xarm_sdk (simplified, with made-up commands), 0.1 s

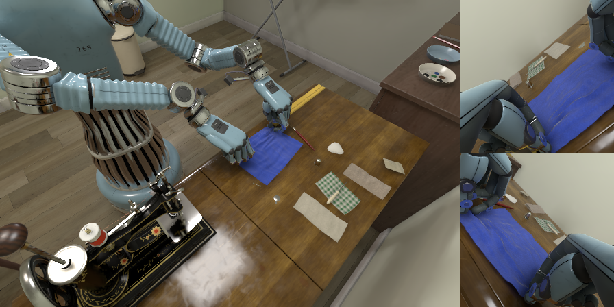R 558 327 16, 0 0 -100, 79 61 0, 0, tips 18 78 126, 18 96 126, 7 67 81, -9 62 68, -20 61 59. L 506 496 17, 0 0 -100, -97 -24 0, 0, tips 18 -73 128, 17 -98 128, 7 -67 82, -9 -63 72, -20 -60 63. Camera 923 110 592, -54 28 -80, 47 88 0
right.set_servo_cartesian([557.6, 327.1, 15.5, 180.0, 0.1, 127.7])
right.set_gripper_position(0)
right.move_thumb(18.4, 77.7, 125.6)
right.move_index(18.2, 96.4, 125.9)
right.move_middle(6.6, 67.0, 80.8)
right.move_ring(-9.0, 61.6, 68.1)
right.move_little(-20.2, 60.6, 58.9)
left.set_servo_cartesian([505.8, 496.0, 17.1, 179.8, -0.1, -75.9])
left.set_gripper_position(0)
left.move_thumb(18.0, -72.5, 127.7)
left.move_index(17.5, -98.4, 128.0)
left.move_middle(6.6, -66.8, 81.9)
left.move_ring(-9.1, -62.9, 71.5)
left.move_little(-20.5, -60.4, 62.9)

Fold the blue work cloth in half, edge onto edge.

right.set_servo_cartesian([559.0, 327.9, 14.9, 179.9, 0.2, 127.7])
right.move_thumb(16.7, 80.5, 124.5)
right.move_index(18.3, 93.6, 125.4)
right.move_middle(7.5, 66.0, 77.0)
right.move_ring(-9.5, 61.7, 64.1)
right.move_little(-19.5, 60.6, 56.6)
left.set_servo_cartesian([506.8, 497.1, 15.7, 179.8, -0.2, -75.9])
left.move_thumb(16.3, -70.2, 128.5)
left.move_index(18.3, -93.3, 127.5)
left.move_middle(6.9, -68.6, 81.2)
left.move_ring(-9.3, -63.1, 71.6)
left.move_little(-19.7, -60.4, 62.9)
